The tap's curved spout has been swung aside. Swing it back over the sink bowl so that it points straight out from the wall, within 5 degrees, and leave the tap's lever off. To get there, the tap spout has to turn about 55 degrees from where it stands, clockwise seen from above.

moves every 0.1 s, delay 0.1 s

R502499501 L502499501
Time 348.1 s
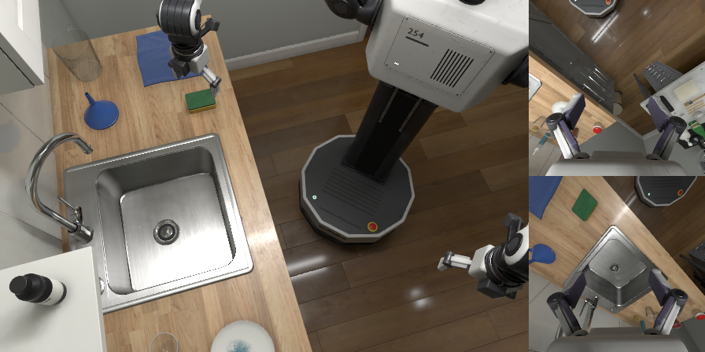C567 R460704396500600500587500452096e480624468 L604702278500600500588500452096e636602335

R499499500499501501500
R493499498498502503500
R483498494496503506500
R473498490494505509500 L501500500
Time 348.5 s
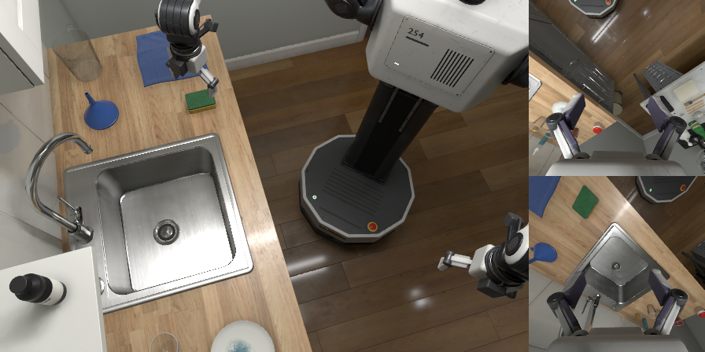C567 R456704395496600497586502449096e480624468 L604702278500600500588500452096e636602335

R465498487492506512500
R462499485491507513500
R460499485490507514500
R460499485491507514500
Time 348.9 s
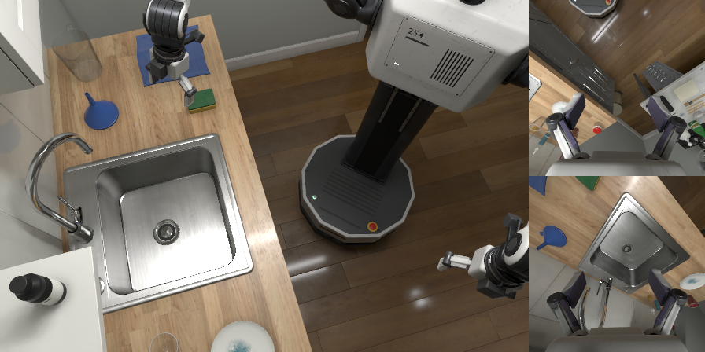C567 R443704389482598488581508442096e479625466 L603702278500600500588500452096e636602335

R459499485491507514500
R459500484491507514500
R458501484490507514500
R457503484490507514500
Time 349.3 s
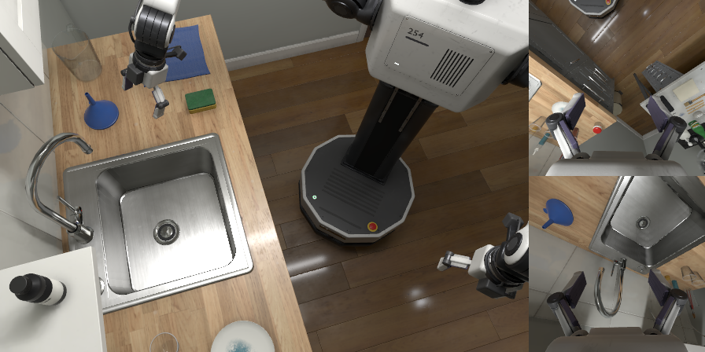C567 R425705382463590479573514433096e477626461 L604702278500600500588500452096e636602335

R457504484490507514500
R457506483491507514500
R458508483491506513500
R458511483491506513500
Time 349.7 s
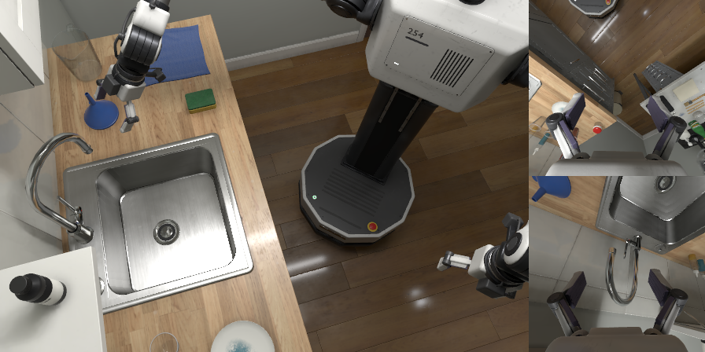C567 R407707374445579472563517424096e475628451 L603702278500600500588500452096e636602335

R458514484492506512500
R460517484493505510500
R465518486495503507500
R472518488
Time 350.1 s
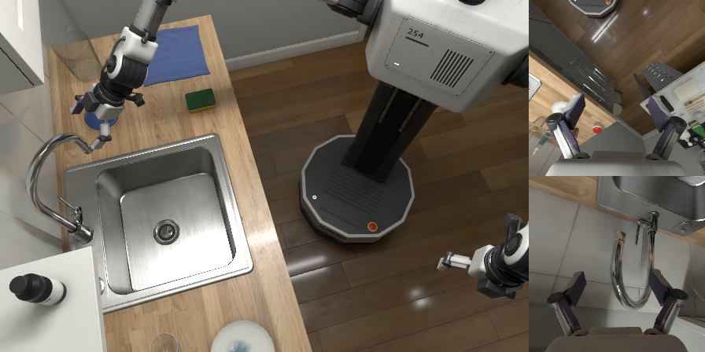C567 R387715366432567469554516417096e471636432 L603702278500600500588500452096e636602335

R482513492
R490508496
R496503498
R500500500
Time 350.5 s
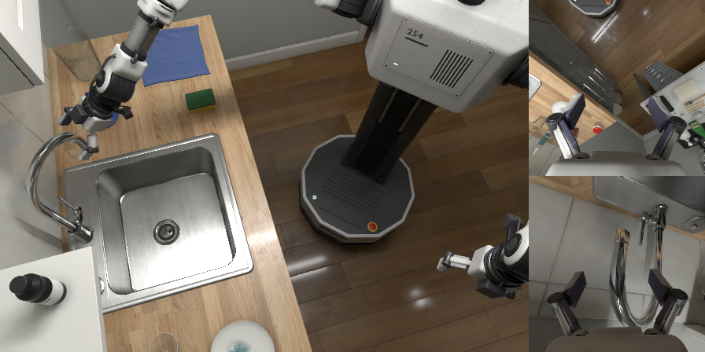C567 R381720364432566469554516417096e470641425 L603702278500600500588500452096e636602335

hold
hold
hold
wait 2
R505498502
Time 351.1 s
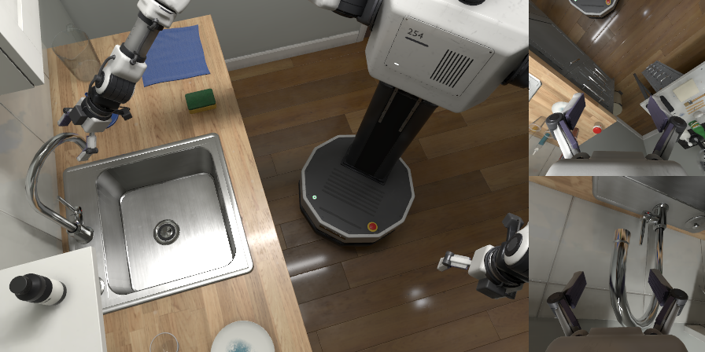C567 R381720363431566468554516417096e470642424 L603702278500600500588500452096e636602335

hold
hold
hold
R503499501500500500460
R503499502500501501460
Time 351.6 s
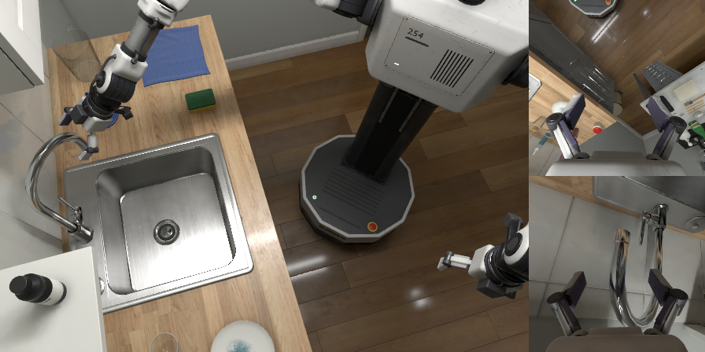C567 R382720364431566468554516417096e470642425 L604702278500600500588500452096e636602335

R503498502500501501460
R503498502500500500460
R504499501500500500460
R508499499500501500472
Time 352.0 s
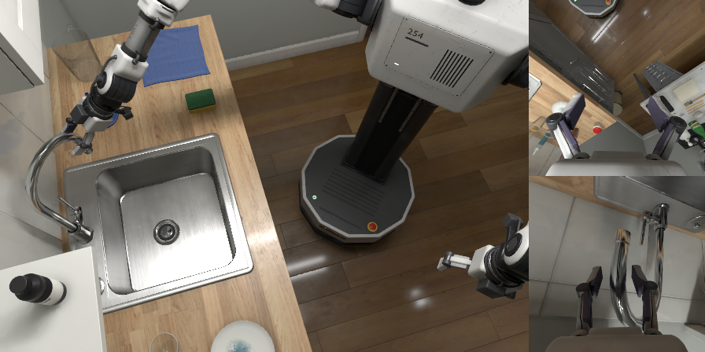C567 R382720364431565469553517417045e470641425 L603702278500600500588500452096e636602335

R514499496499502499500
R524499491499504497500
R533499485499506497500
R537499479498507497500
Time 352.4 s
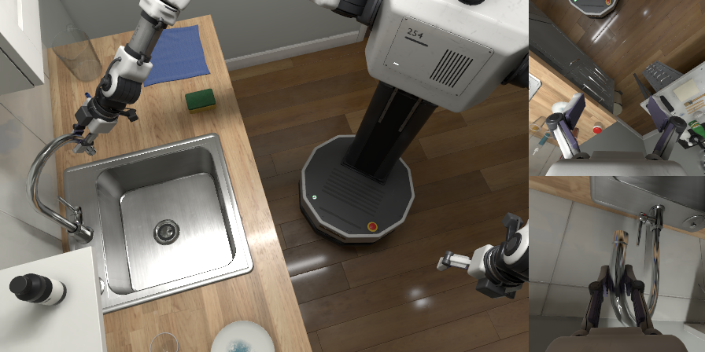C567 R386720362431566470551514415023e471639424 L603702278500600500588500452096e636602335

R537499475497507496500
R534499472497507496500
R531500469497507496500
R528500467497507497500
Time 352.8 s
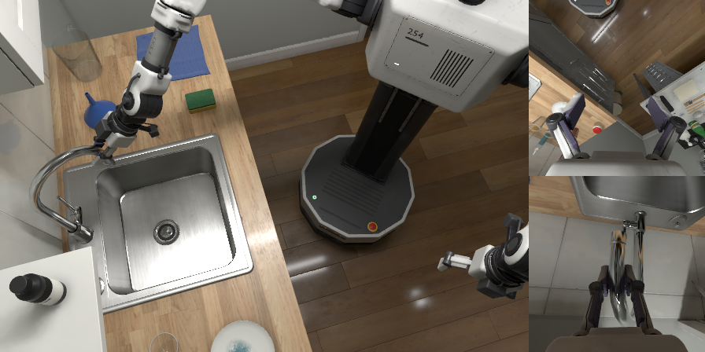C567 R401720351432569476540508409022e479633411 L604702278500600500588500452096e636602335

R525500466497507497500
R519499469497506498500
R514499473497505499500
R509499481497504500500
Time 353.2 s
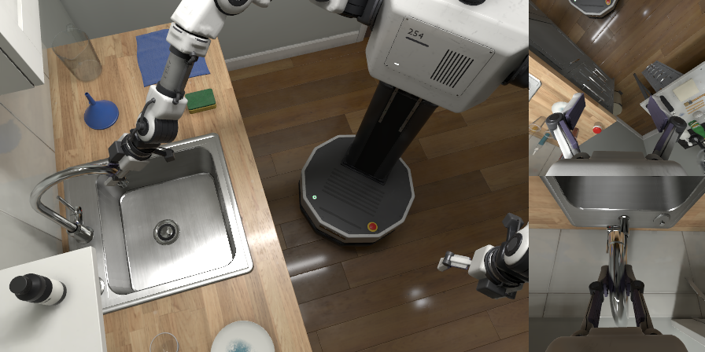C567 R410720338432571480531502405022e487633398 L604702278500600500588500452096e635602335

R506499488498502500500
R504499495
hold
hold
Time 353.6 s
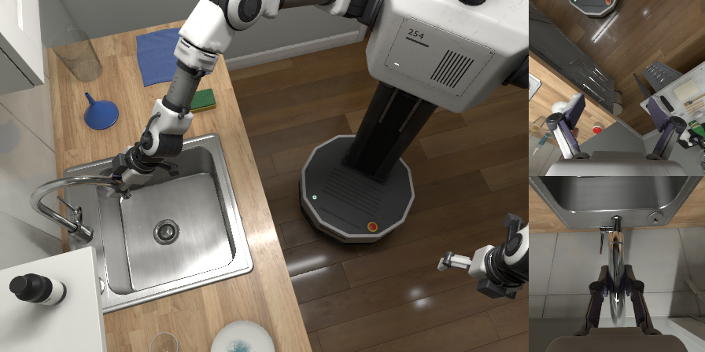C567 R412720333432570481528500404022e489634394 L604702278500600500588500452096e636602335

hold
R502499501500500500540
R502499501500500500540
R502498502500500500540
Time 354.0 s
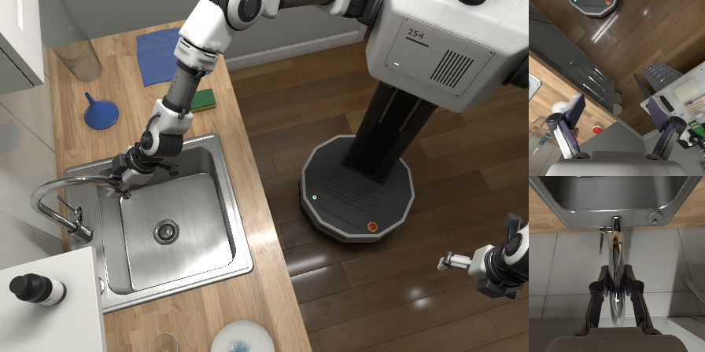C567 R412720333432571480528500404025e489634394 L604702278500600500588500452096e636602335

R502498502500500500540
R502498502500500500532 L502499501
R502499501
hold
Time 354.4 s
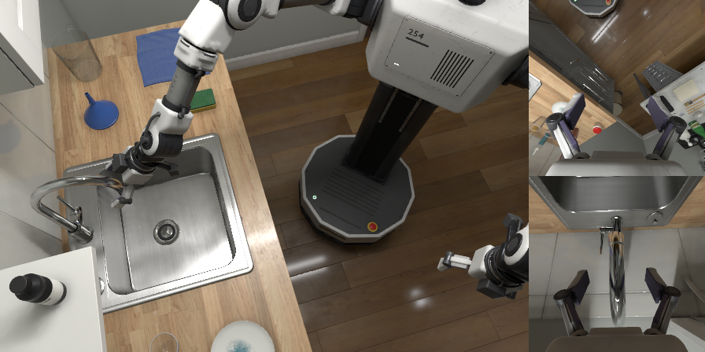C567 R412720333432571481528500404096e489634395 L604702278500600500588500452096e636602335

hold
R502498501
R506494503
R512489504
R521480506
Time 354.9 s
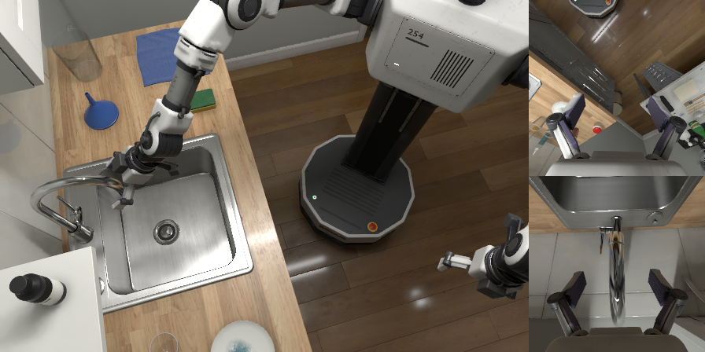C567 R413719333432571481528500404096e489633395 L604702278500600500588500452096e636602335

R528472508
R533467510
R535465510500500500500
R534466509
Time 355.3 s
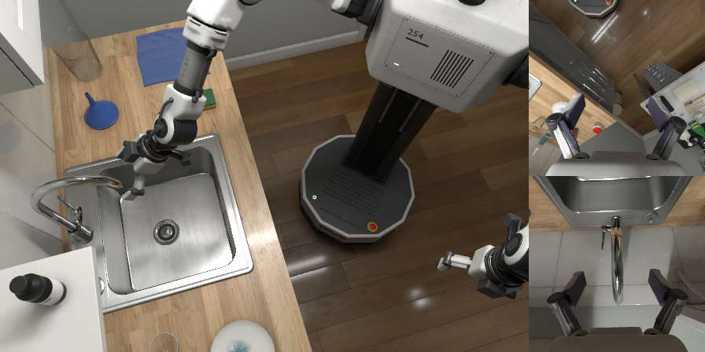C567 R422710336432570480528500404096e494622400 L604702278500600500588500452096e636602335

R531469509
R524477507
R515485505
R508492503
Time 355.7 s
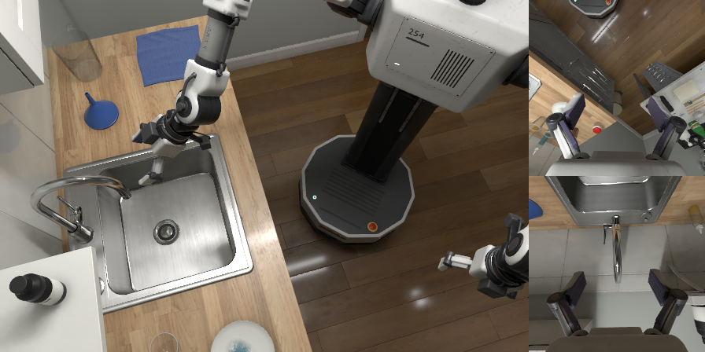C567 R435696340432570480528500404096e503609406 L604702278500600500588500452096e636602335

hold
hold
hold
hold
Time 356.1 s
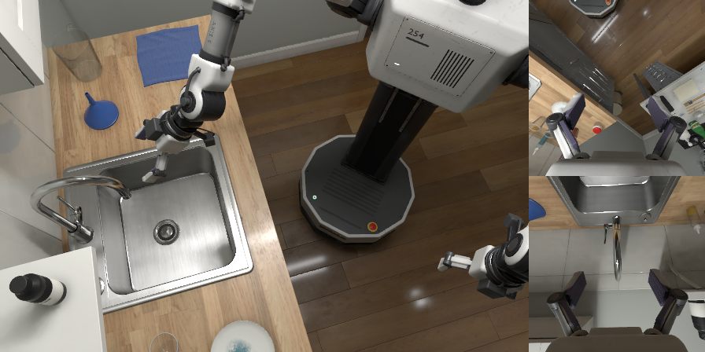C567 R436695340432571480528500404096e503608406 L604702278500600500588500452096e636602335

hold
hold
hold
hold
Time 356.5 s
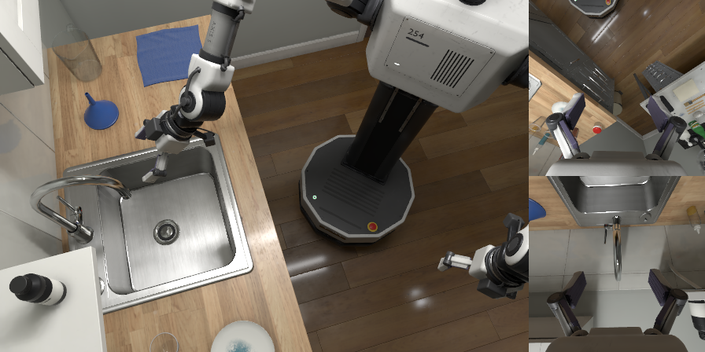C567 R436695340432571480528500404096e503608407 L604702278500600500588500452096e636602335

hold
hold
hold
hold
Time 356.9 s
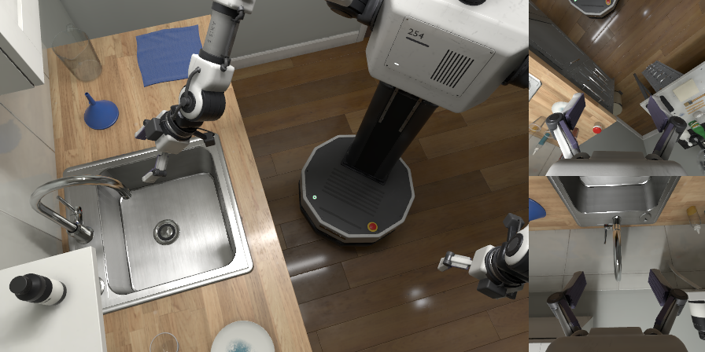C567 R436695340432571480528500404096e503608407 L604702278500600500588500452096e636602335

done
